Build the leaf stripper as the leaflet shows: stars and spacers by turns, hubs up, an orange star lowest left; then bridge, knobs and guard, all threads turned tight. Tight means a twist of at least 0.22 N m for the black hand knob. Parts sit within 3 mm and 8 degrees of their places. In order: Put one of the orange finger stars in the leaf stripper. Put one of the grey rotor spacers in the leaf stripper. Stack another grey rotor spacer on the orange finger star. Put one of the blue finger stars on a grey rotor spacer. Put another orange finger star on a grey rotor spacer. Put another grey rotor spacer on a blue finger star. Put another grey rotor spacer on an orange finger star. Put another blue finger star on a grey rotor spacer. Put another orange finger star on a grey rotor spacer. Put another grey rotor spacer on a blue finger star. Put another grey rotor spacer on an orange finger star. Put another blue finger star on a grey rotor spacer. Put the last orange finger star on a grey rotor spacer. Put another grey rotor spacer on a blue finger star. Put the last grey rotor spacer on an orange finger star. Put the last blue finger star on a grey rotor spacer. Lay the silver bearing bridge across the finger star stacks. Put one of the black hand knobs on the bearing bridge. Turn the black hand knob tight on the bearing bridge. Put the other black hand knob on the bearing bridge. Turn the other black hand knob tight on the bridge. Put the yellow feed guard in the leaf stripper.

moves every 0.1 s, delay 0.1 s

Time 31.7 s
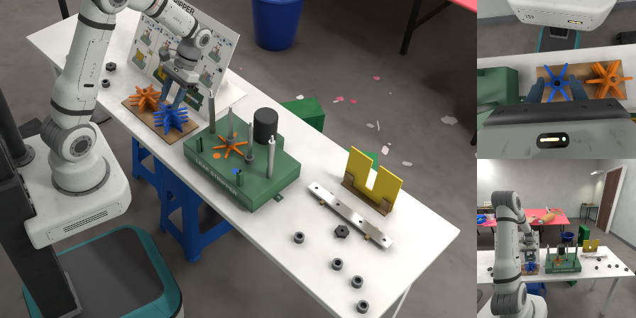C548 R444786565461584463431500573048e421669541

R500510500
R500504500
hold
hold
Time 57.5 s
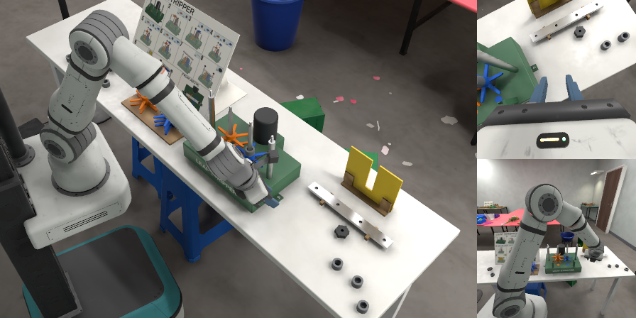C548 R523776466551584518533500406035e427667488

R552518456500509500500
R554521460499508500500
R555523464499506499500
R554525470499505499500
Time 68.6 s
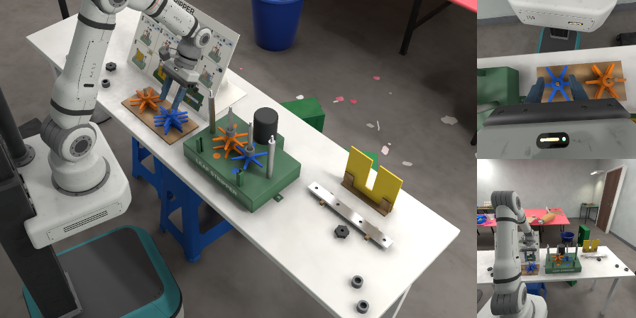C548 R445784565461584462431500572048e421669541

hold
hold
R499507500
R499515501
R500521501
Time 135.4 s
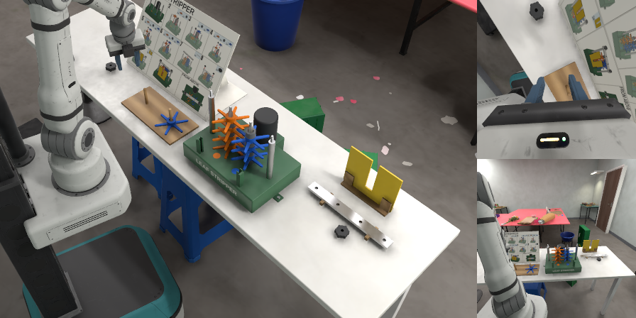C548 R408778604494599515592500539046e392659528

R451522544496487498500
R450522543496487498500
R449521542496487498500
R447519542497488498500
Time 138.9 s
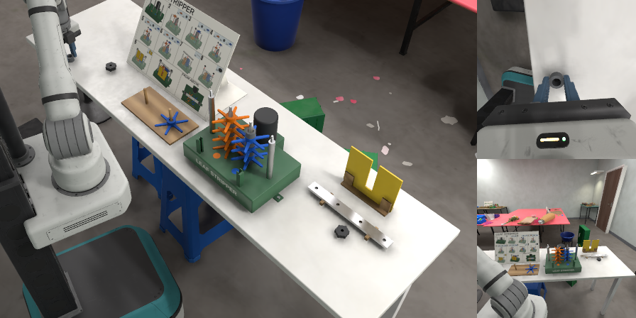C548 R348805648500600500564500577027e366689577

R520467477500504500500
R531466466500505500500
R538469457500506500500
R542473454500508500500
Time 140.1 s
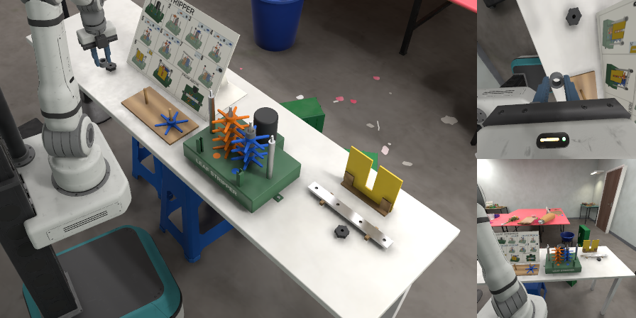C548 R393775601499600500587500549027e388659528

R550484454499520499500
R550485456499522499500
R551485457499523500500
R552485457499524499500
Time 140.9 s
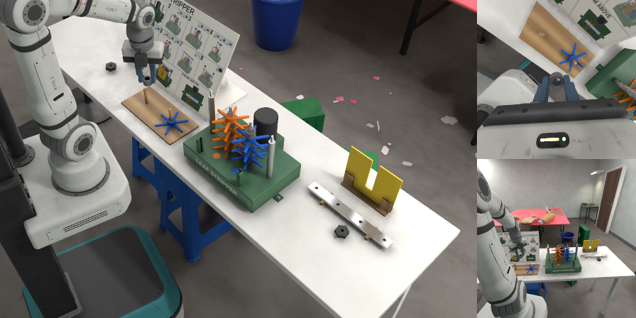C548 R434762566499600501599501488027e384657503

R556486461499524500500
R557486462499523500500
R559485463499522499500
R559485465499520499500
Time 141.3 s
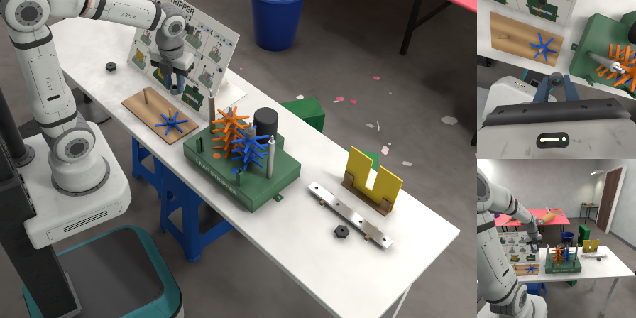C548 R456757550499600501589501455027e386657506

R559485466499518500500
R559486469499515500500
R555487473499512499500
R544490480499509499500
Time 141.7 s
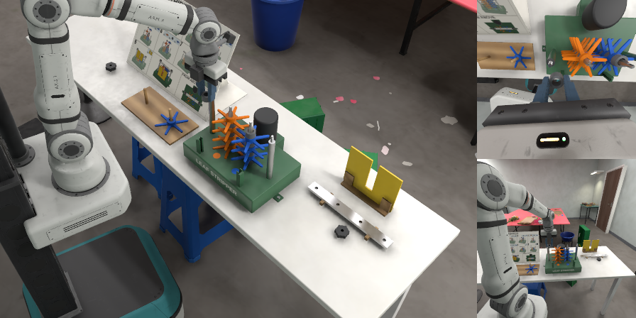C548 R479750536499600501575501434027e398657510

R531493487499506499500
R517496493
hold
R501499500500500500500
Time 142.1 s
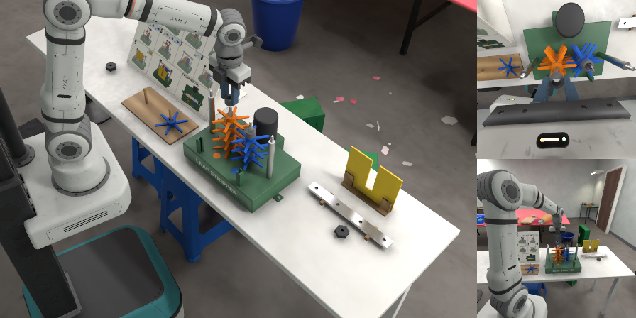C548 R493747530500600500569500427027e407659511

hold
R500501501
R500504501
R500507501
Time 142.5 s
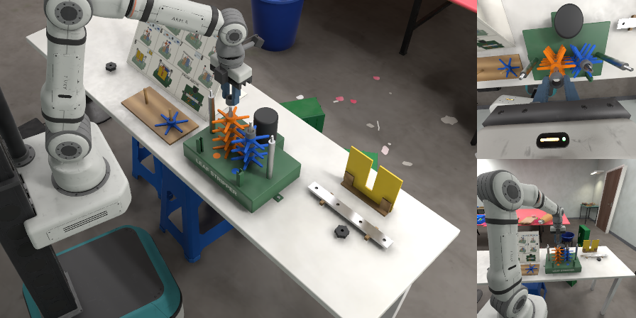C548 R493747530500600500569500427027e407659511

R500511501
R500514500
R499517500
R500517500
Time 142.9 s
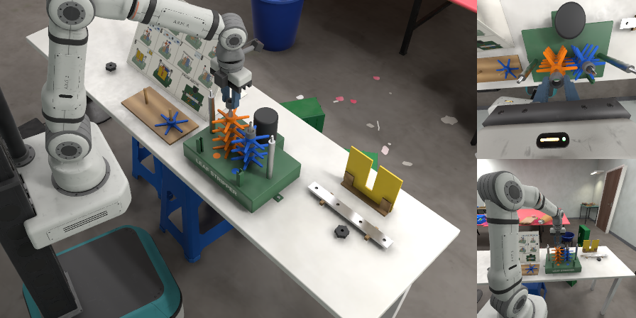C548 R493751530500600500569500427027e409659511

R500515500
R500511500
R500509500
R500508500
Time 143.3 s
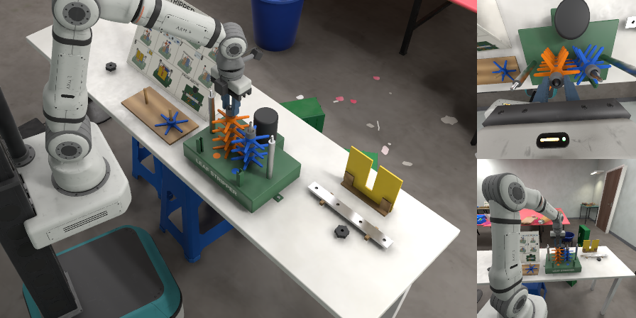C548 R493758530500600500569500427027e411660512

hold
hold
hold
R500500500500500500510
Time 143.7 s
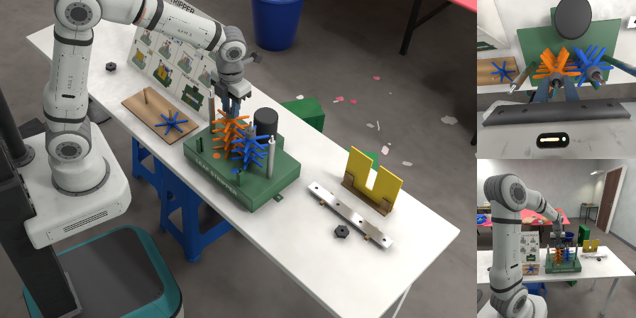C548 R493760530500600500569500427027e412660512

R500500500500500500508
hold
hold
R499499500
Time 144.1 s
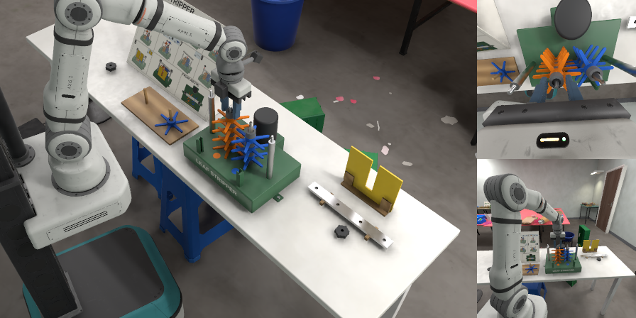C548 R493760530500600500569500427035e412660512

R498493499
R495488497
R485486491500502500500
R472490487
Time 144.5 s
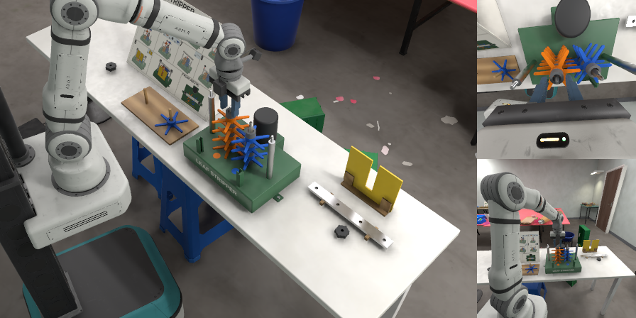C548 R492757530500600500569500427035e410660512

R457498490500499500500
R447508500500494500500
R444520514500485500500
R446530525500477500500
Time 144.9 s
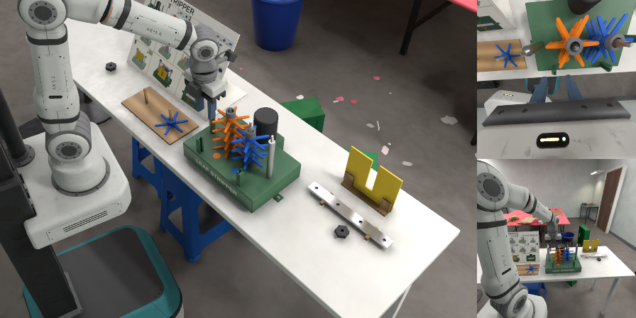C548 R474758527500600500572500430035e395657508

R452537534500469501500
R458540540500464501513
R466542546500462501500
R472543549501462500500
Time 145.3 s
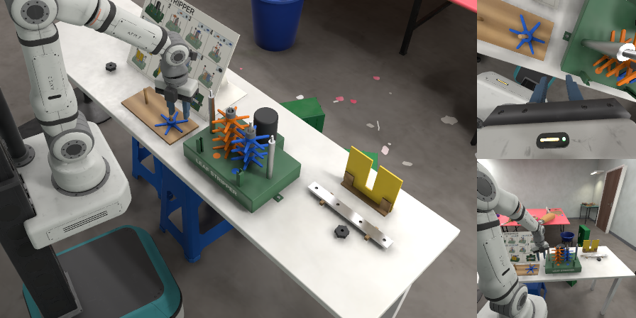C548 R454773541500600499595500468040e389657507

R479543550501465500500
R485541548501469501500
R492533540501478501500
R497523528501487500500
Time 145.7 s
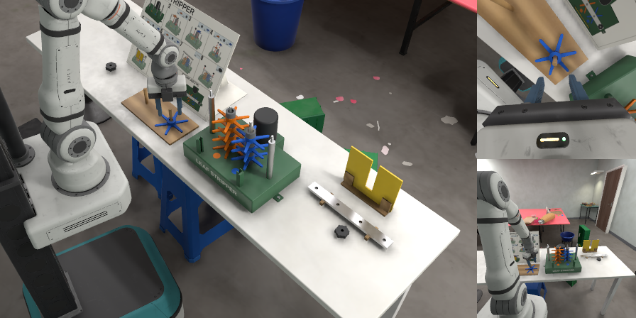C548 R446790561500600499599500515048e401659519

R499512515501494500500
hold
hold
hold
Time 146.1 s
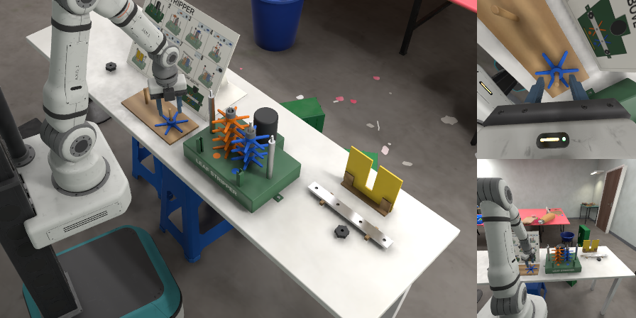C548 R446794566500600500597500523048e407661527

R501508500
R501516500
R500521500
R500519500
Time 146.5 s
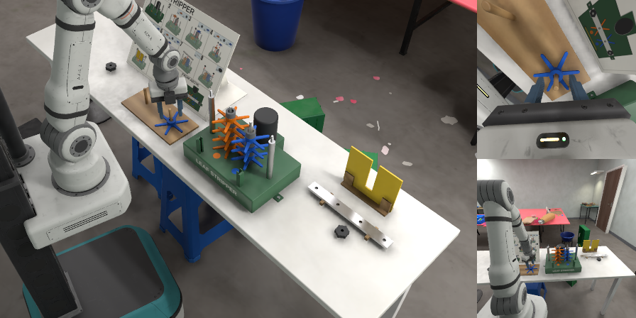C548 R446798566500600500597500523048e409662529

R500515500
R500510500
hold
hold
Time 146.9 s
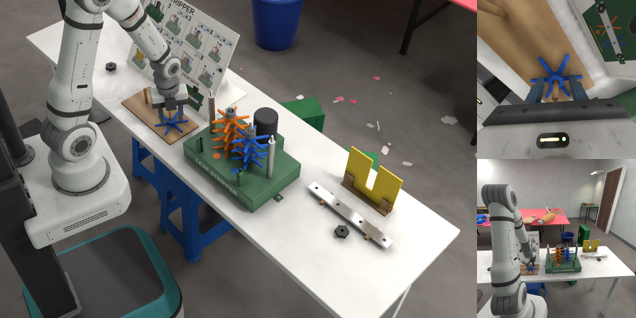C548 R446804566500600500597500523048e413664534

hold
R500500499500500500471
hold
hold
hold
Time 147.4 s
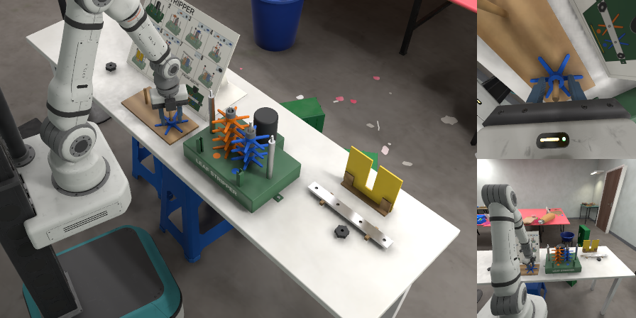C548 R446804566500600500597500523038e414664534

hold
hold
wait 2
R500488500
R500475500
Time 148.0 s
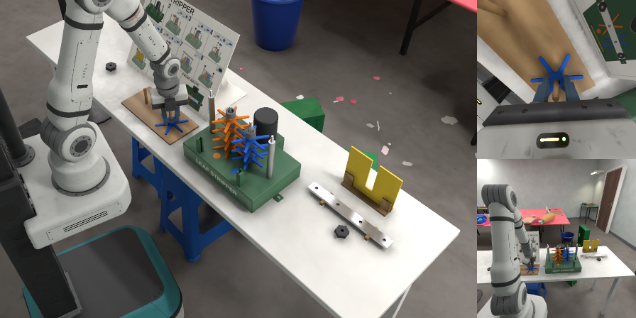C548 R446804566500600500597500523027e414664534

R500457500
R500444500
R503435498500503500500
R506432495500506500500
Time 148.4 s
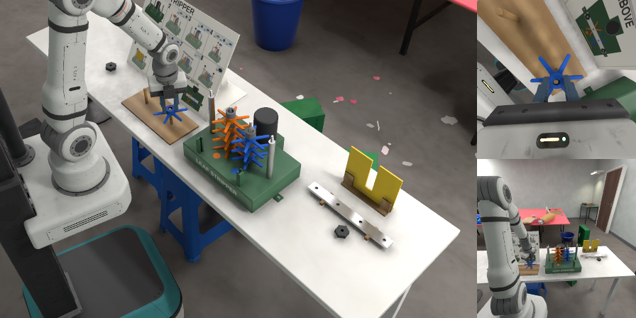C548 R446788566500600500597500523027e403659523

R513434489499510500500
R521437483499514500500
R530444475500520500500
R538452469500523500500
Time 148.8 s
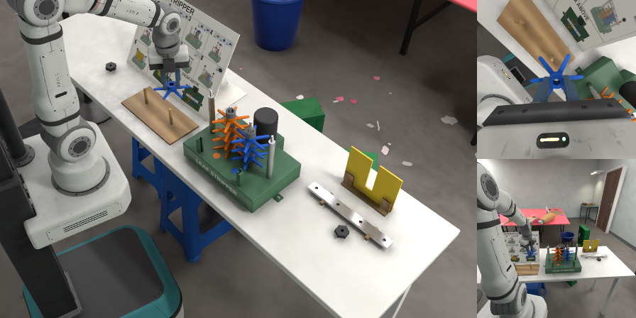C548 R451761562500600500600500510027e390657509

R545463463499526500500
R550472459499527500500
R553482457499527500500
R554489455499527500500
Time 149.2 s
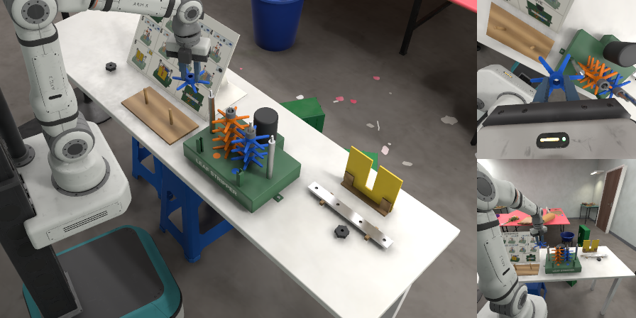C548 R468745548500600501597500475027e389657508

R555498455499526500500
R555503454499524500500
R553509456499520500500
R550512459499517499500
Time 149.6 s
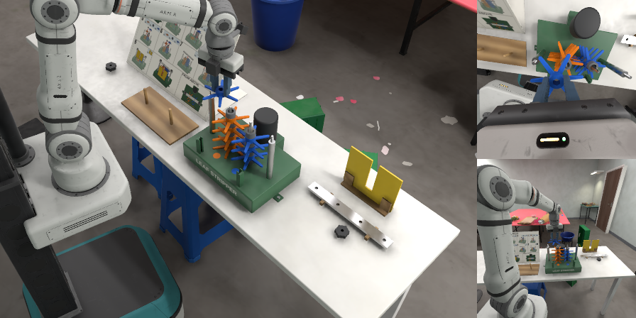C548 R489742530499600501582501442027e403658510

R539513468500513499500
R527511477500509499500
R514507488
hold
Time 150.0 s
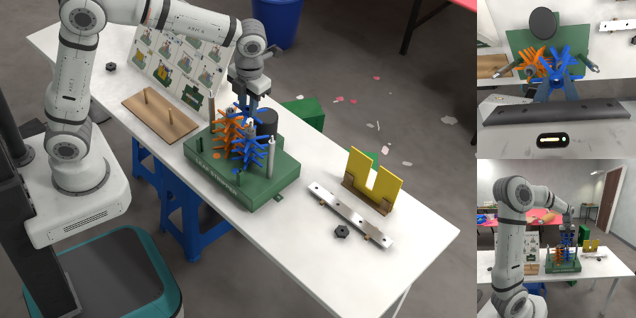C548 R506746517500600501569501428027e417661509

hold
hold
R500504500
R500508500499500501500
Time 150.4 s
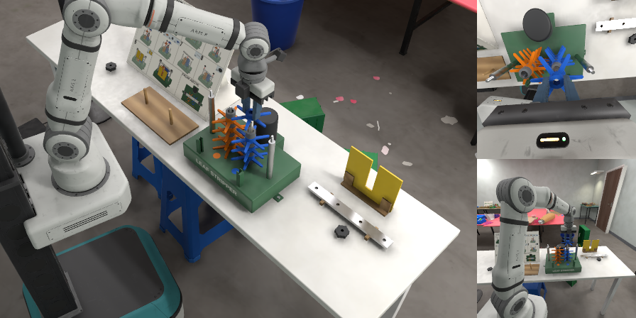C548 R507747516500600500569500427027e418662509

R500512500
R500514500
R500517500
R499517500
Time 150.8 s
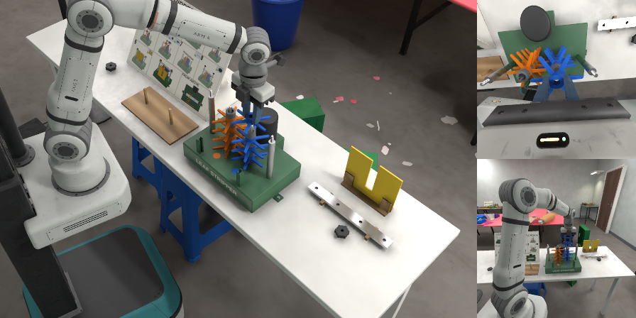C548 R507751516499600499569500427027e420662509

R500516500
R500512500
R500510500
R500508500
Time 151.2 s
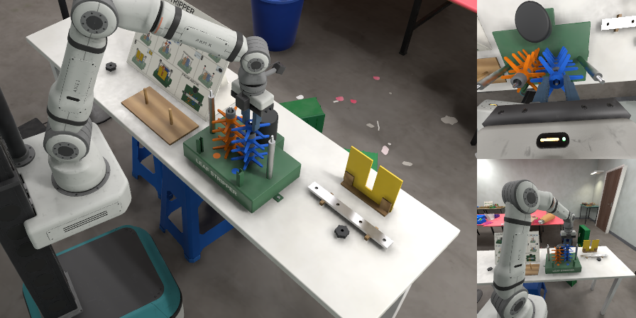C548 R507758516499600499569500427027e422663509

R500505500
hold
hold
R500500500500500500510
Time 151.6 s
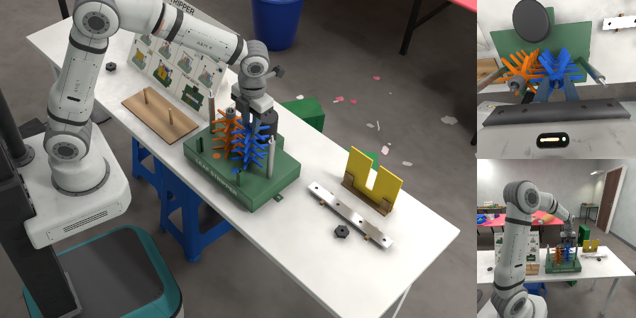C548 R507760516499600499569500427027e423663509

hold
hold
hold
R500496500
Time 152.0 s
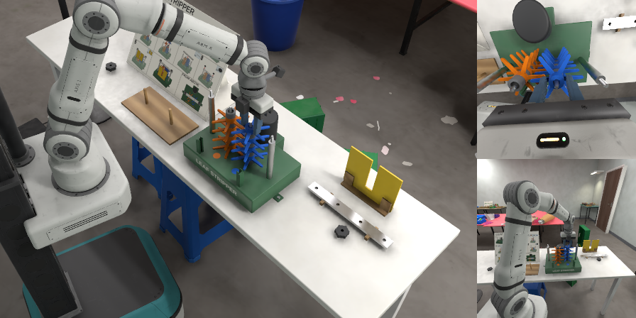C548 R507760516499600499569500427037e423663509

R501489501500499500500
R507483503500496500500
R517481506500492500500
R530488505500486500500
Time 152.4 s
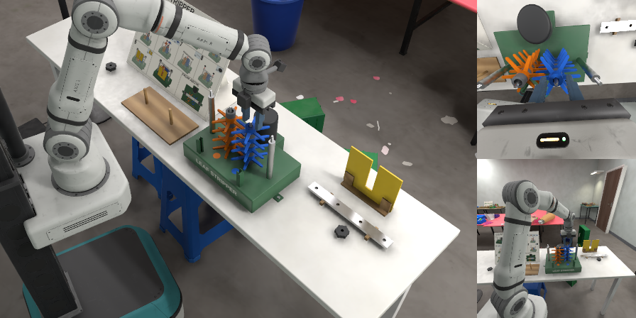C548 R509755517500600499571500430037e422663510

R543500501500480500500
R551515494500474500500
R555527488501468500500
R554534483501463500500
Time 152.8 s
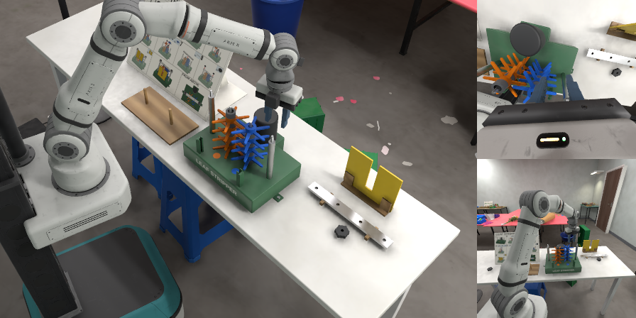C548 R527757516499600499589500455037e436670511

R551537479500460500500
R547539477500459499511
R544540475501459499500
R543540471501460499500
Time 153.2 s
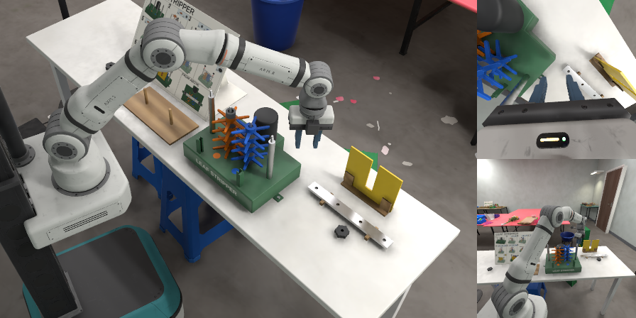C548 R547772508499600500599501510037e456685508

R542541467500462499500
R539540463500467499500
R534537460500473500500
R527530461500481500500
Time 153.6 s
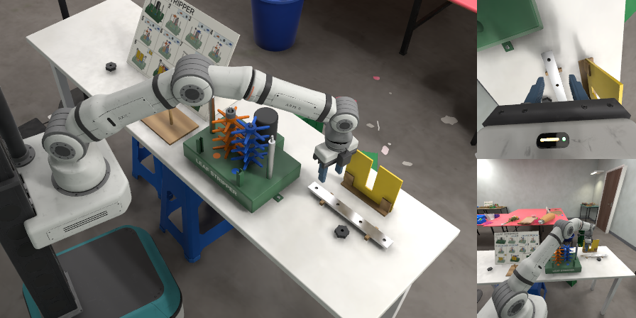C548 R564788494499600500582500557048e472705502

R517520469500489499500
R509510480500495499500
hold
R501501498
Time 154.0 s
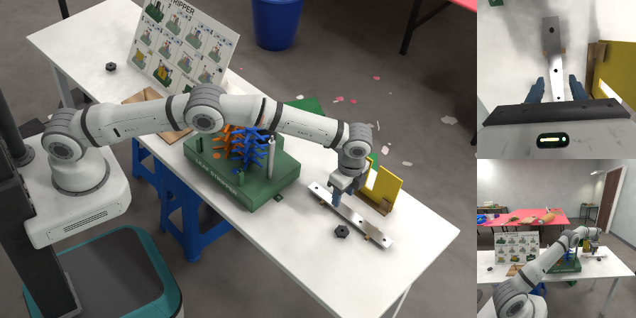C548 R571795483500600500573500569048e480721496

hold
hold
hold
R500508500
R499516500
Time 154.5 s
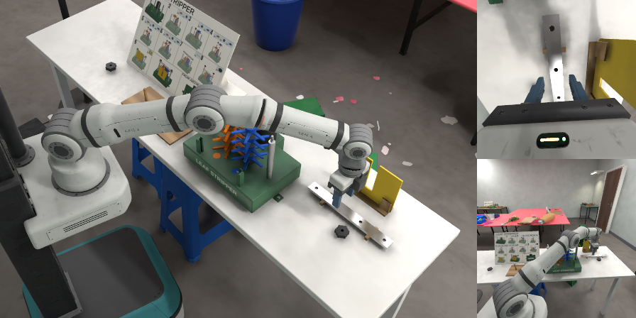C548 R571796483500600500573500569048e480722495

R499521500
R500519500
R500514500
R500509500
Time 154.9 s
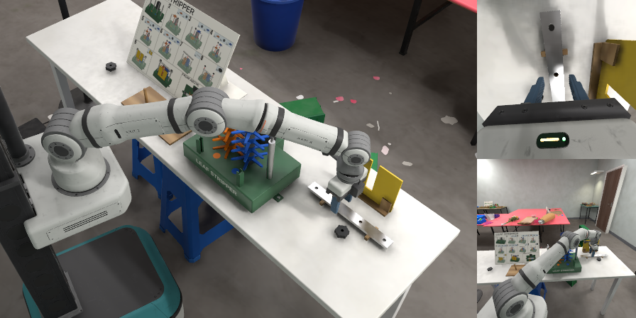C548 R571803483500600500573500568048e481724495

R500504500
hold
hold
R500499500500500500471
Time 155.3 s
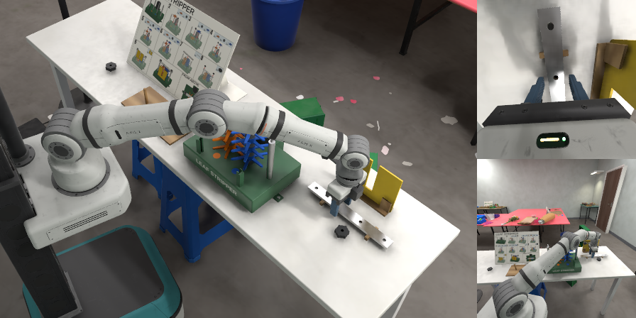C548 R571806483500600500573500568048e481726495

hold
hold
hold
hold
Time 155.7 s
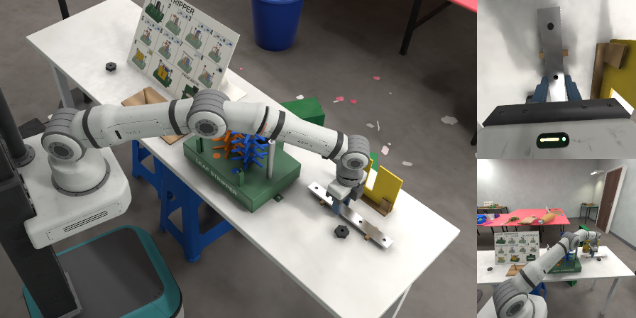C548 R571805483500600500573500568030e481726495

hold
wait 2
R499488500
R498475501
R493457503500501499500
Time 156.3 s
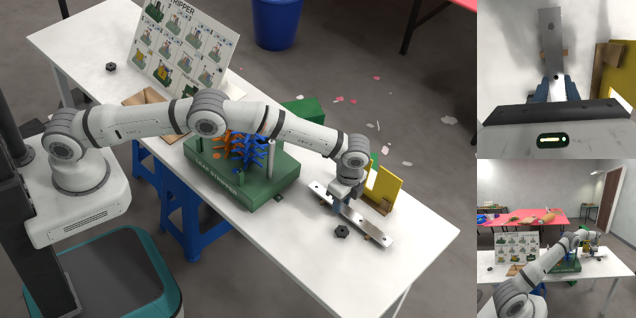C548 R571803483499600500573500568030e481725495

R487445506
R477438511500502500500
R469439515500503500500
R463443519500503500500
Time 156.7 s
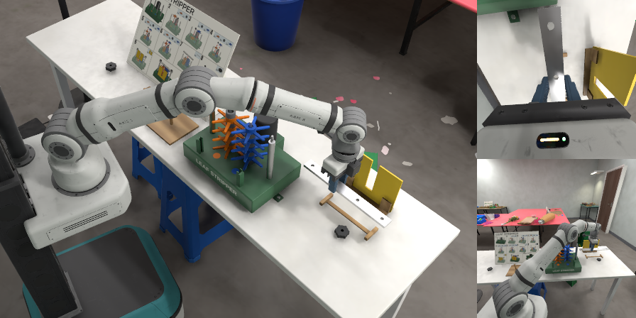C548 R564781486500600500574500567030e474709497

R459446520500502500500
R454452522500502501500
R451456524500503501500
R448460526
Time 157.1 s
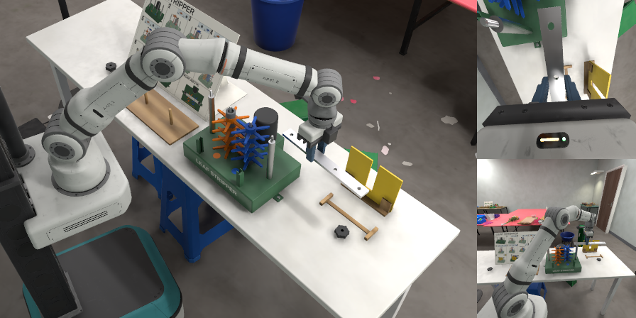C548 R546760495500600500577500564030e458686501

R446464526
R443470528
R441475529
R439483530
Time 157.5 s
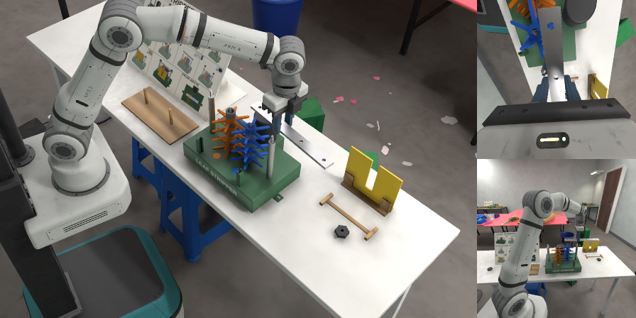C548 R524746506500600500578499563030e436670506

R438491530500498501500
R440502530500496501500
R445510527500495500500
R458515521500496500500
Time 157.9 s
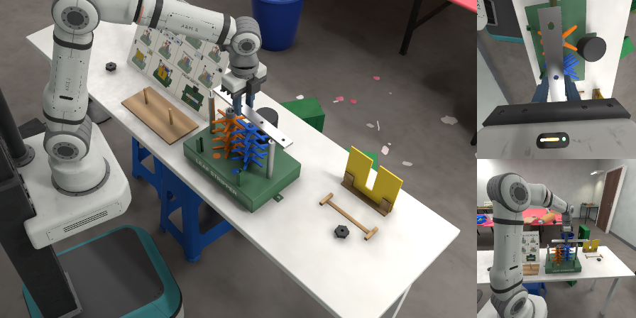C548 R499744518500600500575500566030e413660509

R472514514500497501500
R487509507
hold
hold
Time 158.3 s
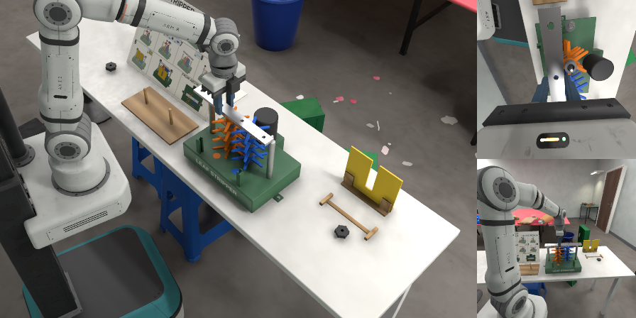C548 R489749523500600500573500568030e403658509

R500499500
R501499501
R506499506
R512500512
R515502514500500499500
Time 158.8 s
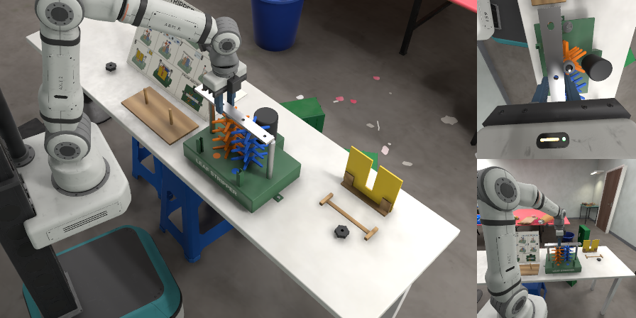C548 R490749524499600500573500568030e404658509

R514503512
R508503507
R503504503
R500506500
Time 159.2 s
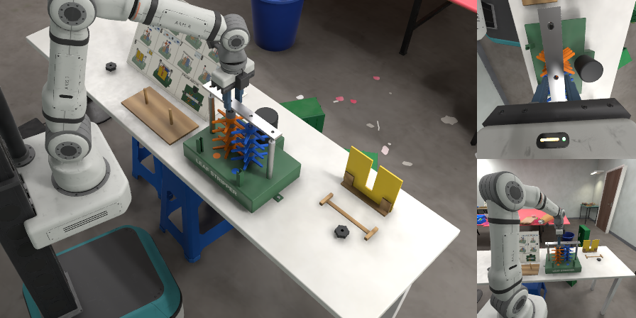C548 R495750529500600500573500568030e409659511

R499507500
R500508500
R500508500
R500508499
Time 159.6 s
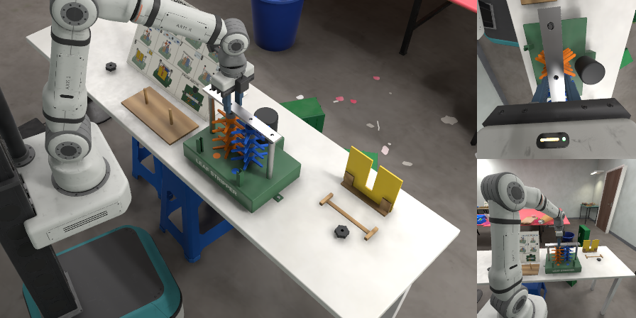C548 R495754529500600500573500568030e410660511

R500507499
R500506500
R500504500
R500502500499499500500
